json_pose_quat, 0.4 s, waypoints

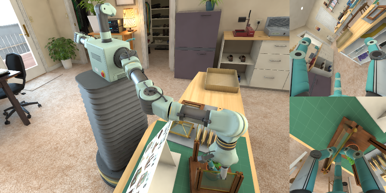R -3 -828 154, -2 -3 -100, 76 65 -4, 6, tips 0 -12 147, 8 6 146, -9 7 146. L 419 326 334, 57 -81 -13, -79 -50 -36, 142, tips 0 82 147, 71 -41 147, -71 -41 147. Base. Camera -419 -973 740, 49 69 -52, 79 -61 -7
{"right": {"position": [-0.003, -0.828, 0.154], "rotation": [0.002, -0.415, -0.910, 0.018], "gripper": 0.006, "thumb": [0.000, -0.012, 0.147], "index": [0.008, 0.006, 0.146], "middle": [-0.009, 0.007, 0.146]}, "left": {"position": [0.419, 0.326, 0.334], "rotation": [0.191, 0.593, -0.462, 0.631], "gripper": 0.142, "thumb": [0.000, 0.082, 0.147], "index": [0.071, -0.041, 0.147], "middle": [-0.071, -0.041, 0.147]}, "base": [0.000, 0.000, 0.000]}

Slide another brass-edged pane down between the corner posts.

{"right": {"gripper": 0.024, "thumb": [0.000, -0.021, 0.146], "index": [0.017, 0.011, 0.146], "middle": [-0.018, 0.011, 0.146]}, "left": {"rotation": [0.191, 0.593, -0.462, 0.632]}}
